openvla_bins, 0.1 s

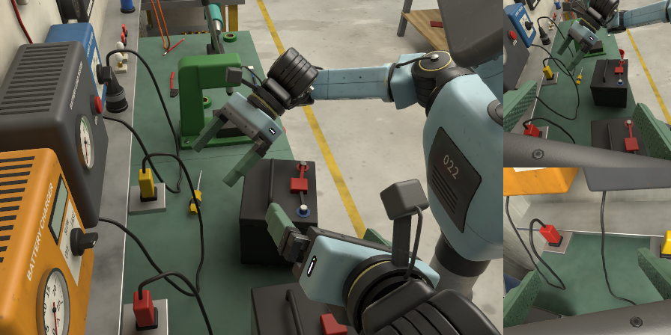R -67 -11 796, -67 74 3, -54 -51 67, 110. L 80 66 485, -21 -28 94, 92 26 28, 110. Camera 920, 0 -74 -67

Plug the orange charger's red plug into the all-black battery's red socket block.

125 143 119 129 134 133 255 128 128 128 128 128 128 255
